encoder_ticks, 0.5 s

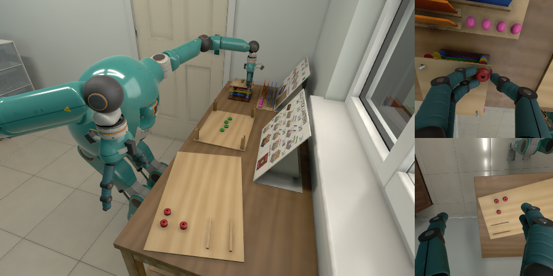R joints 116 122 -68 111 113 -104 -70, 365 -471 251, 0 0 -100, 0 100 0, 126, tips 0 -75 146, 12 74 147, -12 74 147. L joints 117 96 -101 54 -68 84 -105, 504 643 122, 1 0 -100, 7 -100 0, 20, tips 0 20 145, 12 -20 146, -12 -14 145. Torso joints 346. Base. Camera 673 -791 666, -24 79 -57, 95 31 3
3372,3437,1279,3308,3333,865,1251,126,0,-75,146,12,74,147,-12,74,147,3380,3145,901,2668,1273,3001,854,20,0,20,145,12,-20,146,-12,-14,145,346,0,0,2048

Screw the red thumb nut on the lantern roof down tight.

3371,3437,1279,3308,3332,866,1251,126,0,-75,146,12,74,147,-12,74,147,3380,3128,900,2639,1278,3012,849,30,0,24,145,12,-24,147,-12,-23,147,346,0,0,2048
